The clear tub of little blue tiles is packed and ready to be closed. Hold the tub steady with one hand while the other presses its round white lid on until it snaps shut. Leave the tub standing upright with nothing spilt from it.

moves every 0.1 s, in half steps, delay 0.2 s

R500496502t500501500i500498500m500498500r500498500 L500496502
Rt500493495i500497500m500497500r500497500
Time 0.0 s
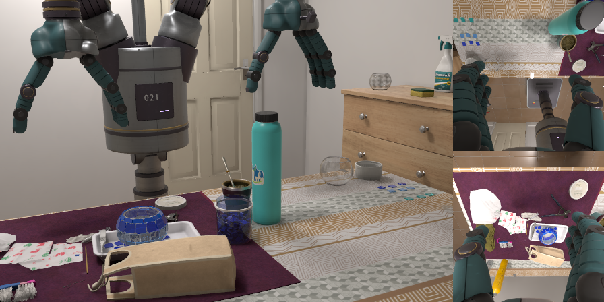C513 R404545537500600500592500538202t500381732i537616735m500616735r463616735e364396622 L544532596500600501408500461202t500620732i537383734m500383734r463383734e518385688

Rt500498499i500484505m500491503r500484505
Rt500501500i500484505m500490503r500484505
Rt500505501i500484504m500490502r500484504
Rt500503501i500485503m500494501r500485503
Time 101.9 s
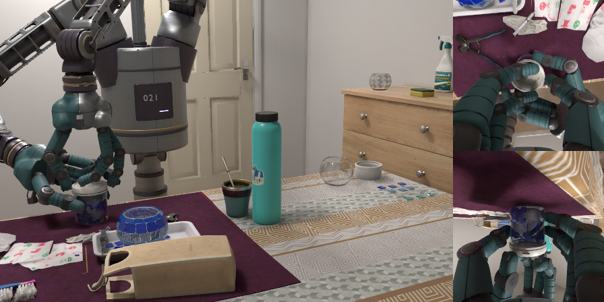C513 R404603555584542466538500593077t500444732i537548734m500549735r463580735e281530678 L405590555500600500403500477088t500557733i537511716m500440736r463513714e439442643

hold
hold
hold
hold
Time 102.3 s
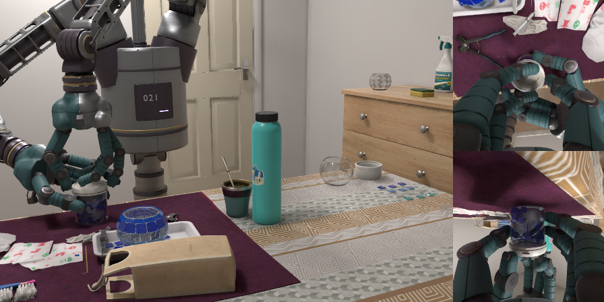C513 R404603555584542466538500593077t500444732i537548734m500549735r463580735e281530678 L405590555500600500403500477088t500557733i537511716m500440736r463513714e439442643

hold
hold
hold
hold
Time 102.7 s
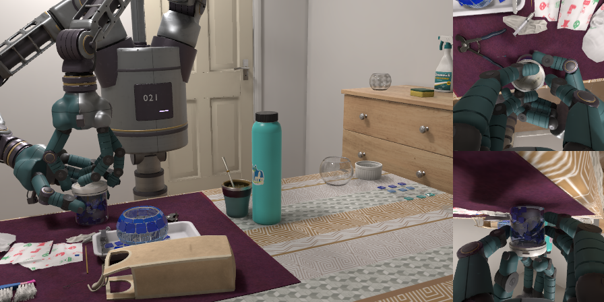C513 R404603555584542466538500593077t500444732i537548734m500549735r463580735e281530678 L405590555500600500403500477088t500557733i537511716m500440736r463513714e439442643

hold
hold
hold
Rt500502500i500501500m500493499
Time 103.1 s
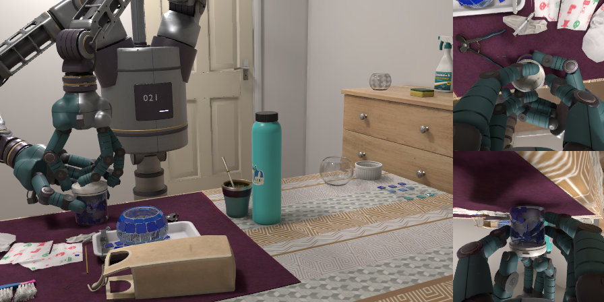C513 R404603555584542466538500593077t500444732i537548734m500549735r463580735e281529678 L405590555500600500403500477088t500557733i537511716m500440736r463513714e439442643

Rt500503501i500502501m500488499 L500490502
Rt500504501i500502501 L500476502
Rt500507500m500487498 L500456504
Rt500510499i500499500m500485497 L502434504m500501500e511468505
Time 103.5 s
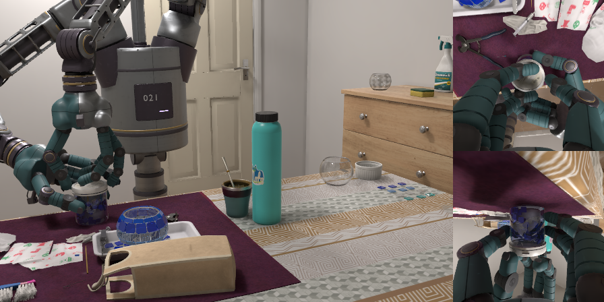C513 R404603555584541466538500593077t500443733i537551735m500548735r463580735e281530678 L405588555500600500403500477087t500556733i537511716m500441736r463513714e439441644

Rt500512497 L505422508
L522412516500498500500
L539414532502496500500
Rt500502500i500498499m500494499 L561426547502496500500
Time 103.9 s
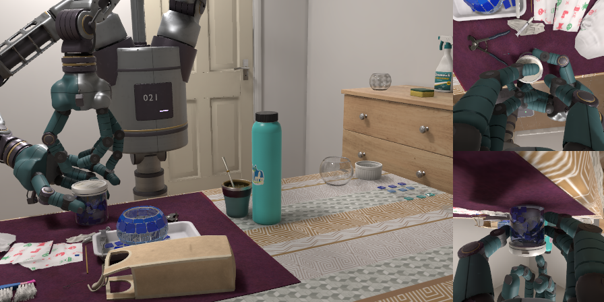C513 R404603555584541466538500593076t500444732i537550735m500548735r463580735e281530678 L407574556500600499403500476085t500555733i537511716m500442736r463513714e442428646

Rt500503500i500497499m500490498 L574442555502496500500
Rt500504499i500496498m500487497 L582458561504496500500
R500494502t500507499m500485497 L584466562504496500500e558446523
R500480502t500510498 L586472564504496500500
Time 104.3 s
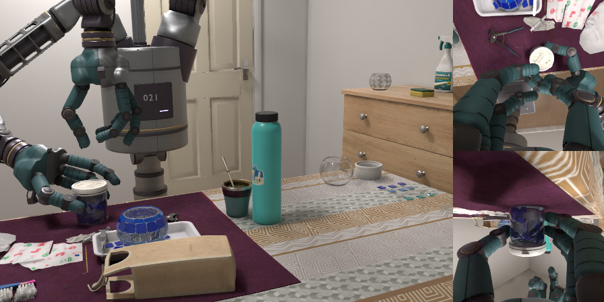C513 R404603555584541466538500593077t500443732i537549734m500548735r463580735e281530678 L421561566500600498404499473085t500555733i537511716m500442736r463513714e452407653

R502464500t500513498 L586474564504496500500
R516446498 L586476564504496500500
R534438499500502502500 L587478566
R564444494500502504500 L589480566504496498500
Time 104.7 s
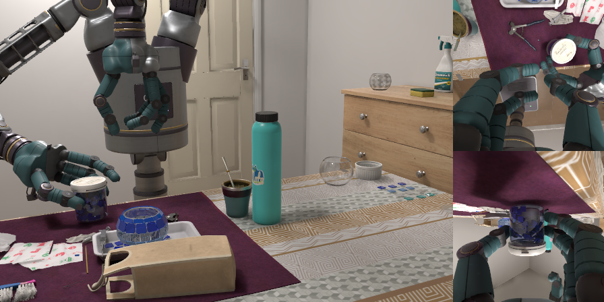C513 R404598554584541465538500592076t500443732i537548734m500547735r463580735e279526677 L439556579499600498404499470085t500555733i537511716m500442736r463513714e465394661

R587454488 L590482564e551470527
R605468482502500504500 L588484562504496500500
R607476480 L588484564504496500500
R604480476500502504500 L586484564504496500500
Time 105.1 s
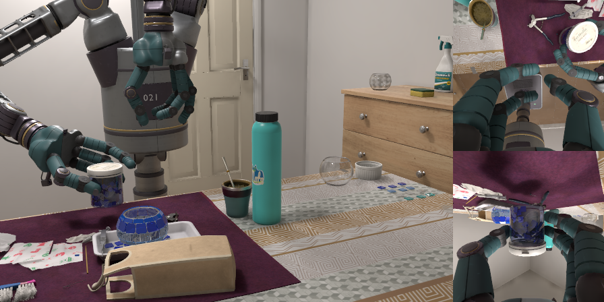C513 R421589552583544465539500592076t500444732i537548733m500548735r463580735e281514661 L457553592500600498405499468085t500555733i537511716m500442736r463513714e477385669

R602484476 L587484566504496498500
R602484472500502504500 L586484564504496498500
R602488470 L588484564504496498500e552482535
R601490464501502506500 L580486559502496500500
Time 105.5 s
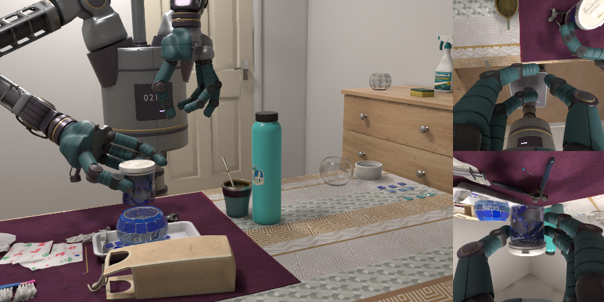C513 R443587546582545465540499592076t500444732i537548734m500548735r463580735e292504640 L475550605500600499406499465085t500555733i537511716m500442736r463513714e486377678

R601494464501502506500 L574488555502496500500
R601494458501504506500 L561490546504496500500
R597498459 L546490536504496498500
R590500457501504506500 L526494520502496498500
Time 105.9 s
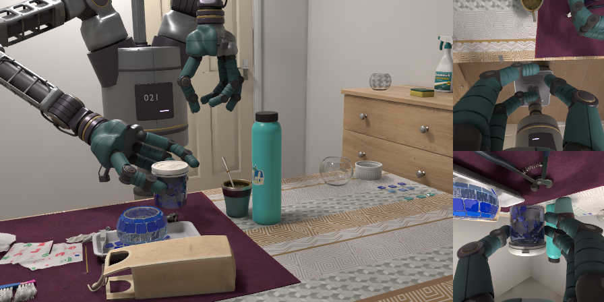C513 R465587538581547465541499591076t500444732i537548733m500548735r463580735e312493622 L490548617499600499407499463085t500555733i537511716m500442736r463513714e496373687

R581506460
R571506463 L500496502
R559510468498504504500 L498496502
R548512473498504504500
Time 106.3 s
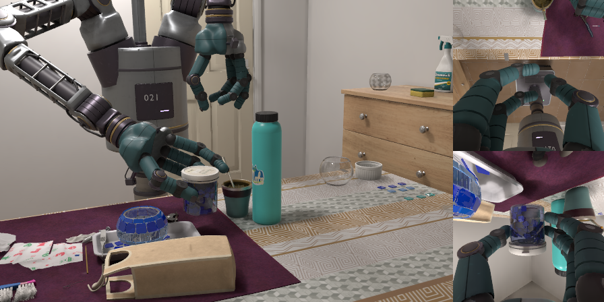C513 R483589529579549464541499591076t500444732i537548733m500548735r463580735e331491612 L494548619500600499408499461085t500555733i537511716m500442736r463513714e497372689

R540516478
R529520483500502504500
R523518486
R515518491
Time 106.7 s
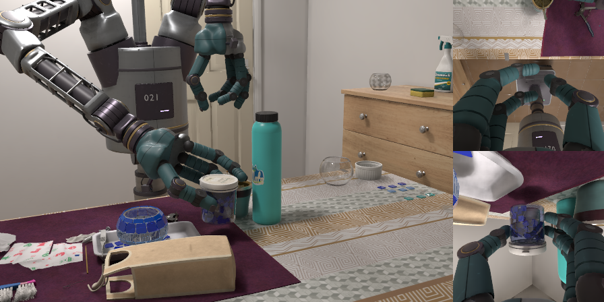C513 R492593524578551464542500591076t500444732i537548733m500548735r463580735e343494609 L494548619500600500408500461085t500555733i537511716m500442736r463513714e497372689

R507520493
R504518498
R500514498498504502500
R498506502
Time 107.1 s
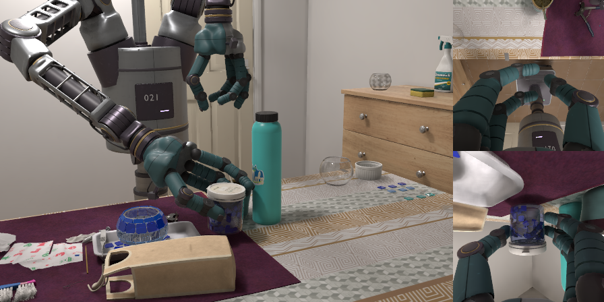C513 R495598522578551464542500591076t500444732i537548733m500548735r463580735e347500610 L494548619500600500408500461085t500555733i537511716m500442736r463513714e497372689

hold
R498494502500500500500
hold
hold
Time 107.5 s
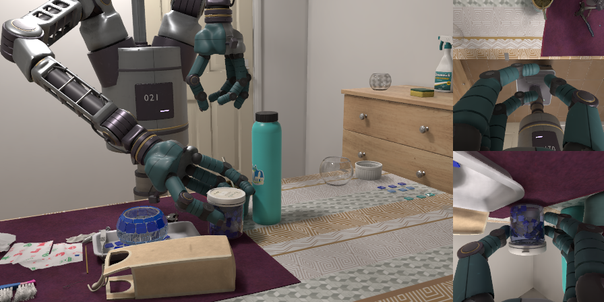C513 R495599522577551463543500590076t500444732i537548733m500548735r463580735e348499610 L494548619500600500408500461085t500555733i537511716m500442736r463513714e497372688

hold
hold
hold
hold
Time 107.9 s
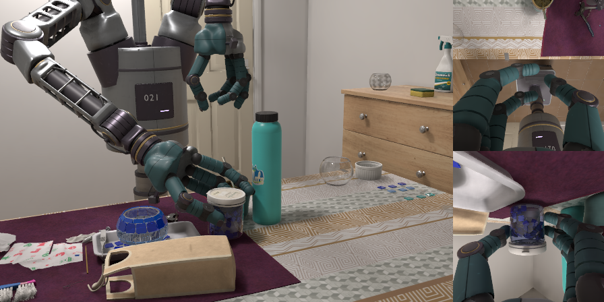C513 R495600522577551463543500590076t500444732i537548733m500548735r463580735e348500610 L494548619500600500408500461085t500555733i537511716m500442736r463513714e497372688

hold
hold
hold
hold
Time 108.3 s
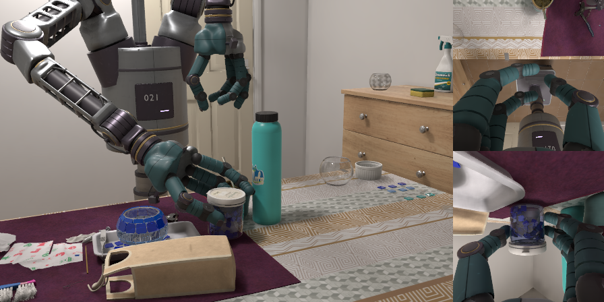C513 R495600522577551463543500590076t500444732i537548733m500548735r463580735e348500610 L494548619500600500408500461085t500555733i537511716m500442736r463513714e497372688

hold
hold
hold
hold
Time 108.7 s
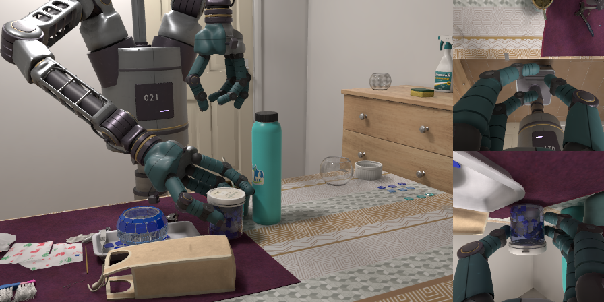C513 R495600522577551463543500590076t500444732i537548733m500548735r463580735e348500610 L494548619500600500408500461085t500555733i537511716m500442736r463513714e497372688

hold
hold
hold
hold
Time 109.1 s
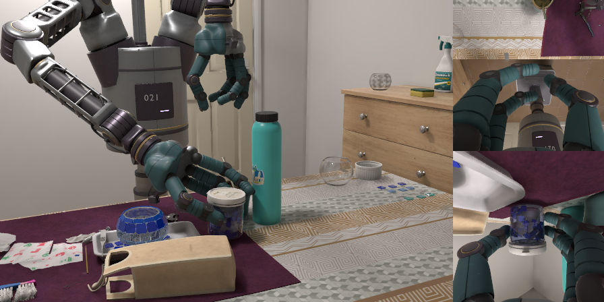C513 R495600522577551463543500590076t500444732i537548733m500548735r463580735e348500610 L494548619500600500408500461085t500555733i537511716m500442736r463513714e497372688

hold
hold
hold
hold
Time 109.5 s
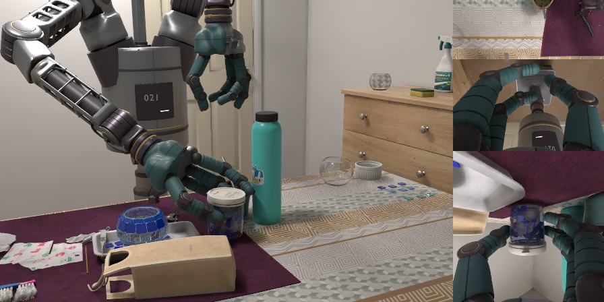C513 R495600522577551463543500590076t500444732i537548733m500548735r463580735e348500610 L494548619500600500408500461085t500555733i537511716m500442736r463513714e497372688

hold
hold
hold
hold
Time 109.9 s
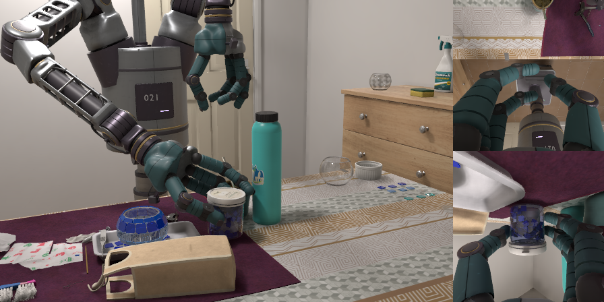C513 R495600522577551463543500590076t500444732i537548733m500548735r463580735e348500610 L494548619500600500408500461085t500555733i537511716m500442736r463513714e497372688

hold
hold
hold
hold
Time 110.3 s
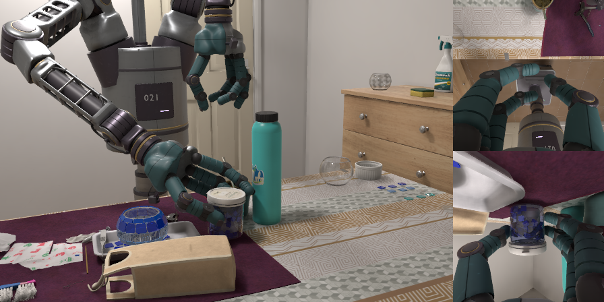C513 R495600522577551463543500590076t500444732i537548733m500548735r463580735e348500610 L494548619500600500408500461085t500555733i537511716m500442736r463513714e497372688

hold
hold
hold
hold
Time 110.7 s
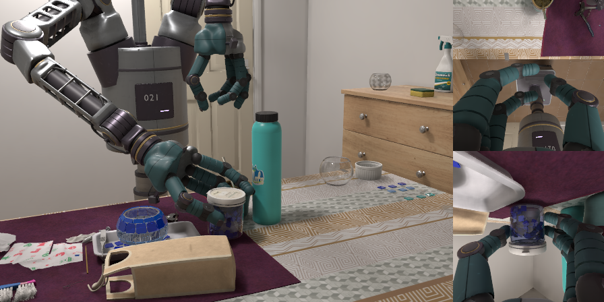C513 R495600522577551463543500590076t500444732i537548733m500548735r463580735e348500610 L494548619500600500408500461085t500555733i537511716m500442736r463513714e497372688

hold
hold
R500498504 Lt500494499i500450518m500512499r500450519
R500504504 Lt500500499i500439518m500506499r500439519
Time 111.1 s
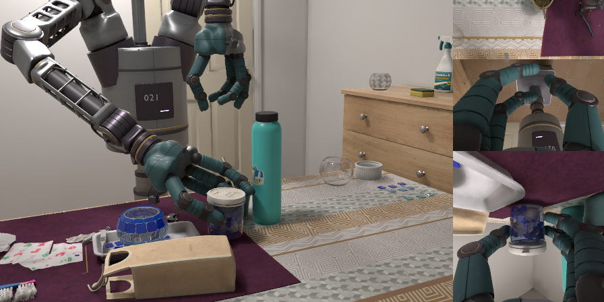C513 R495600522577551463543500590076t500444732i537548733m500548735r463580735e348500610 L494548619500600500408500461085t500555733i537511716m500442736r463513714e497372688

R498508504 Lt500506499i500447514m500499499r500447515
R498504502 Lt500514500i500463504m500488500r500462505
R498502502 Lt500517500i500473501m500483500r500472502
R500500504 Lt500519500i500475500m500482500r500475500
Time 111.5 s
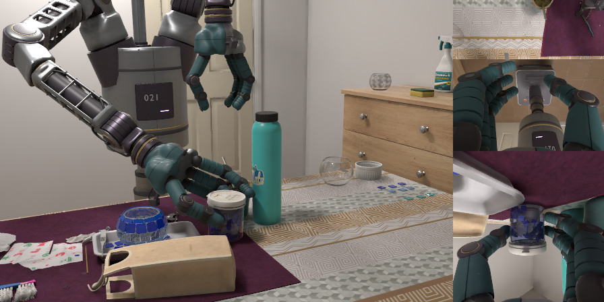C513 R495602522577551463543500590076t500444732i537548733m500548735r463580735e348503611 L494548619500600500408500461086t500558732i537450735m500444735r463451734e497372688

Lt500519500i500479500m500482500r500479500
Lt500520500i500481500m500482500r500481500
Lt500520500i500482500m500482500r500481500
Lt500522499i500482499m500482499r500481499
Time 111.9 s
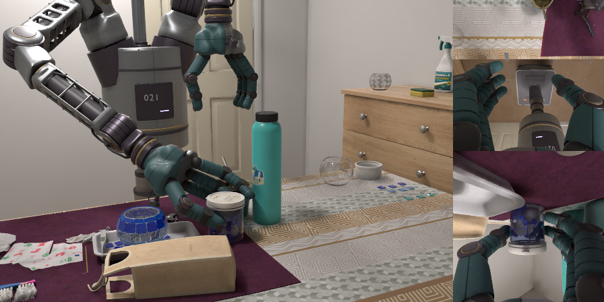C513 R495602522577551463543500590076t500444732i537548733m500548735r463580735e348504611 L494548619500600500408500461125t500577732i537424735m500424735r463425735e497372688

Lt500517500i500482499m500482499r500482499
Lt500519500i500484500m500484500r500484500
Lt500516500i500489501m500483500r500489501
Lt500513501i500491501m500486500r500491501
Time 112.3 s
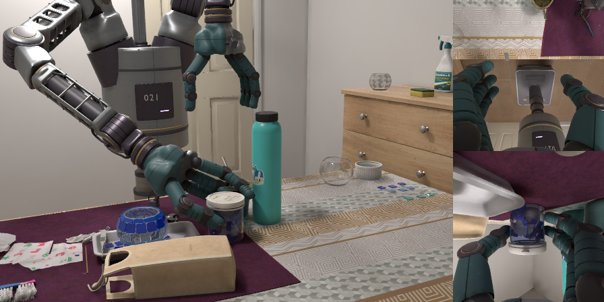C513 R495602522577551463543500590076t500444732i537548733m500548735r463580735e348504611 L494548619500600500408500461176t500603732i537399735m500399735r463399735e497372688

Lt500507501i500491500m500491500r500491500
Li500491499m500495500r500491499
Lt500505499
Lt500504499
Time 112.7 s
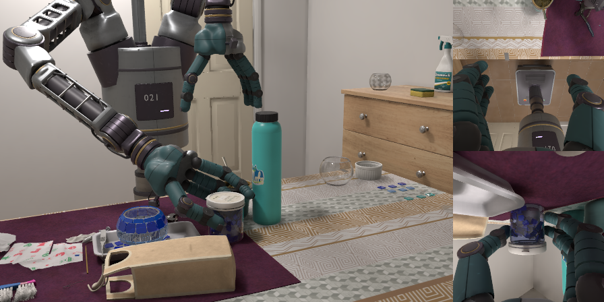C513 R495602522577551463543500590076t500444732i537548733m500548735r463580735e348504611 L494548619500600500408500461202t500615733i537386735m500384735r463386735e497372688

hold
hold
hold
hold
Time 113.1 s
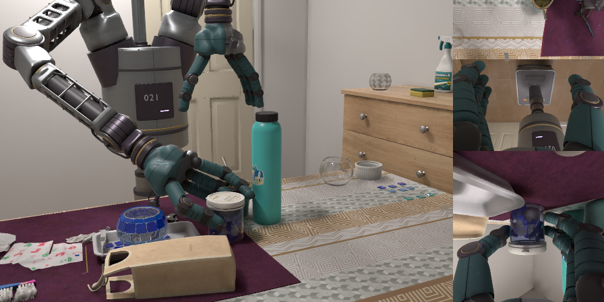C513 R495602522577551463543500590076t500444732i537548733m500548735r463580735e348504611 L494548619500600500408500461202t500619732i537383734m500383735r463383734e497372688

hold
hold
hold
hold
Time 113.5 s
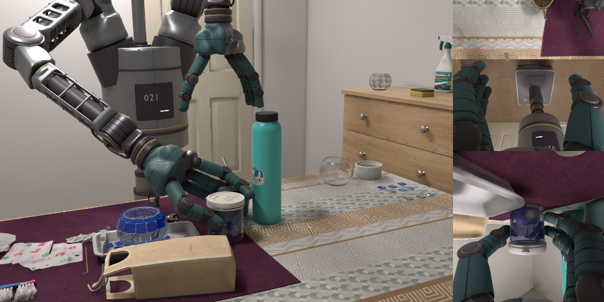C513 R495602522577551463543500590076t500444732i537548733m500548735r463580735e348504611 L494548619500600500408500461202t500620732i537383734m500383735r463383734e497372688

hold
hold
hold
hold
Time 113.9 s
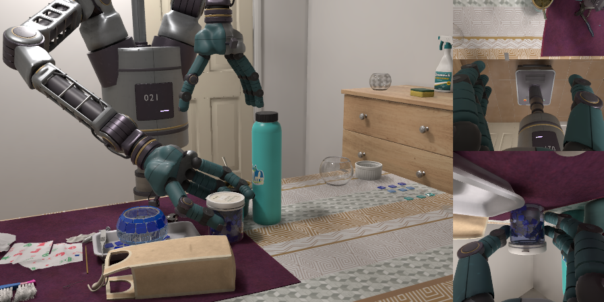C513 R495602522577551463543500590076t500444732i537548733m500548735r463580735e348504611 L494548619500600500408500461202t500620732i537383734m500383735r463383734e497372688

hold
hold
hold
hold
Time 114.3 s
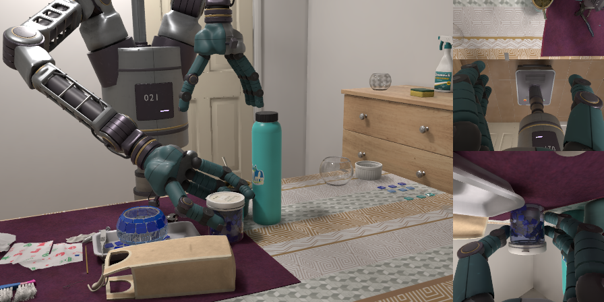C513 R495602522577551463543500590076t500444732i537548733m500548735r463580735e348504611 L494548619500600500408500461202t500620732i537383734m500383735r463383734e497372688

hold
hold
hold
Rt500486500i500511500m500512500
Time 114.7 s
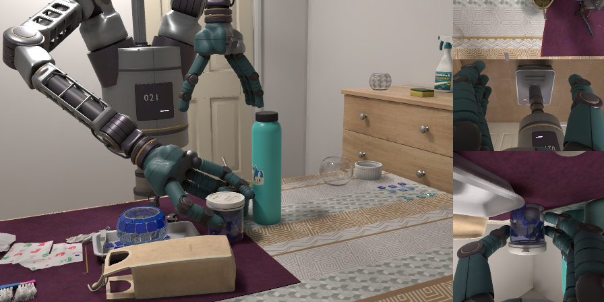C513 R495602522577551463543500590076t500444732i537548733m500548735r463580735e348504611 L494548619500600500408500461202t500620732i537383734m500383735r463383734e497372688

Rt500478500i500515502m500515502
Rt500475500i500515501m500515501
R502498502t500486499i500513500m500513500
Rt500500499i500507499m500508498
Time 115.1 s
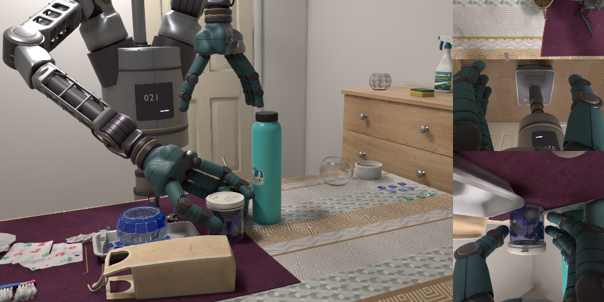C513 R495602522577551463543500590106t500427732i537561735m500561737r463580735e348504611 L494548619500600500408500461202t500620732i537383734m500383735r463383734e497372688

Rt500507500i500503500m500504499
Rt500507500m500501499
R500494502t500505500
hold
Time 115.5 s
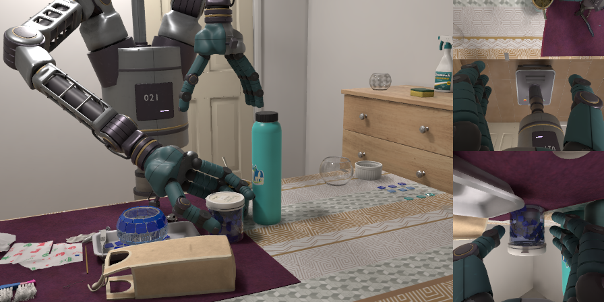C513 R495603522577551463543500590112t500427732i537568734m500568735r463580735e349504611 L494548619500600500408500461202t500620732i537383734m500383735r463383734e497372688

hold
hold
R485484509
R469470517
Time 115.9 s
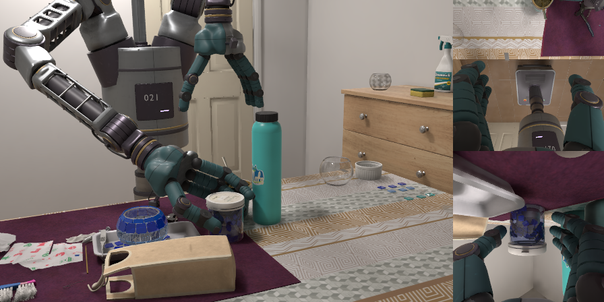C513 R495603522577551463543500590110t500429732i537567735m500567735r463580735e349504611 L494548619500600500408500461202t500620732i537383734m500383735r463383734e497372688

R450454523
R441446530
R433438533
R431434537
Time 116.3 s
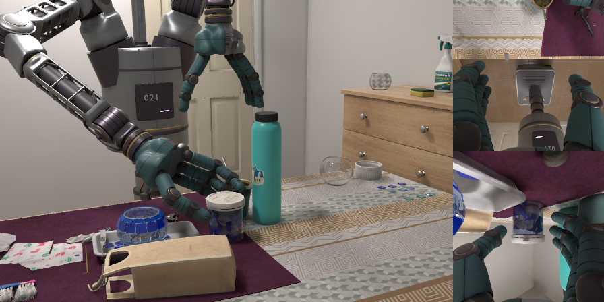C513 R485595525577551461545501590110t500429732i537567735m500567735r463580735e339490609 L494548619500600500408500461202t500620732i537383734m500383735r463383734e497372688

R431430535
R431428533
R433430534
R437430532 L502496504500500500500
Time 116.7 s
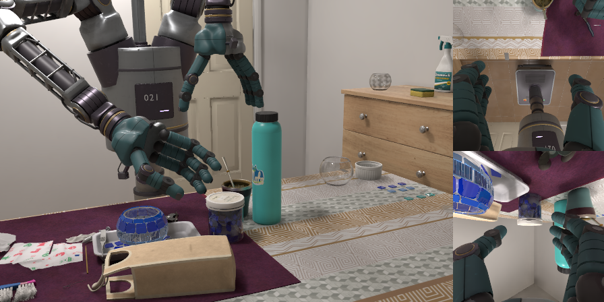C513 R470582532576551461545501589110t500429732i537567735m500567735r463580735e325472611 L494548619500600500408500461202t500620732i537383734m500383735r463383734e497372688

R447436529
R456442524
R468450521 L500498502
R477458516
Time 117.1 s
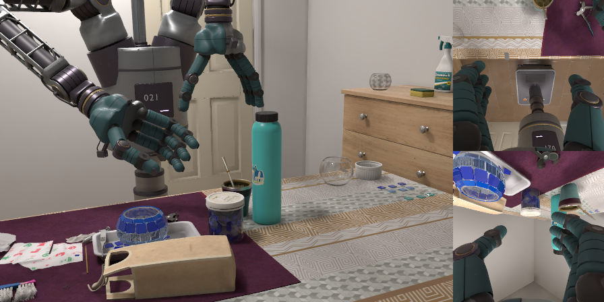C513 R457569538576552462544501590110t500429732i537567735m500567735r463580735e312460617 L494548619500600500408500461202t500620732i537383734m500383735r463383734e497372688

R489476511
hold
R502498504
hold
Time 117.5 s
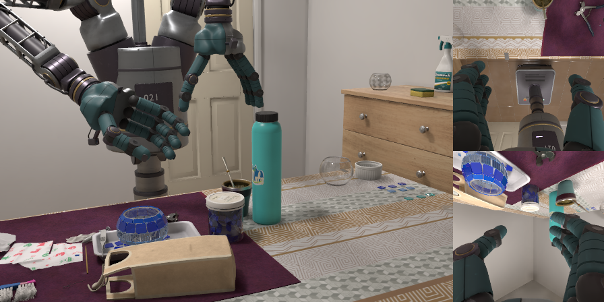C513 R454564539577552463543501590110t500429732i537567735m500567735r463580735e308457619 L494548619500600500408500461202t500620732i537383734m500383735r463383734e497372688

hold
hold
R502494504
hold
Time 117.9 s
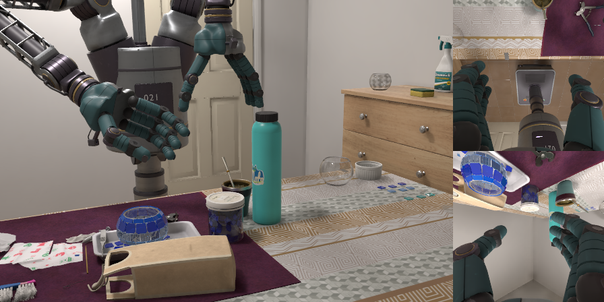C513 R454565539577552463543500590110t500429732i537567735m500567735r463580735e307458620 L493548619500600500408500461202t500620732i537383734m500383735r463383734e497372688

hold
hold
hold
hold
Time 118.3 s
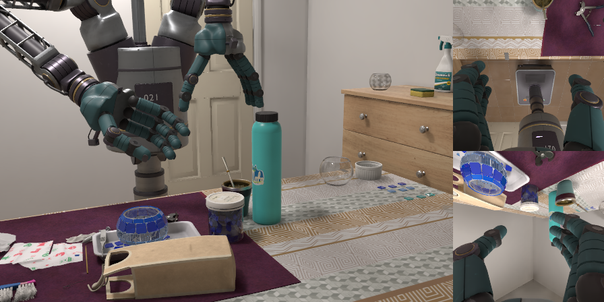C513 R454564539577552463543500590110t500429732i537567735m500567735r463580735e307458620 L494548619500600500408500461202t500620732i537383734m500383735r463383734e497372688

hold
hold
hold
hold
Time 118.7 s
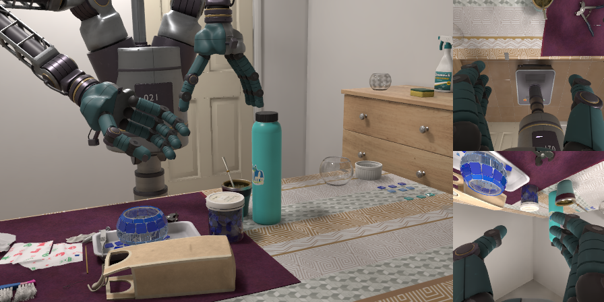C513 R454564539577552463543500590110t500429732i537567735m500567735r463580735e307458620 L494548619500600500408500461202t500620732i537383734m500383735r463383734e497372688

hold
hold
hold
hold
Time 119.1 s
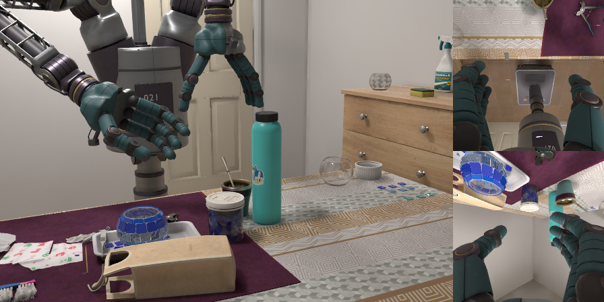C513 R454564539577552463543500590110t500429732i537567735m500567735r463580735e307458620 L494548619500600500408500461202t500620732i537383734m500383735r463383734e497372688

hold
hold
hold
hold
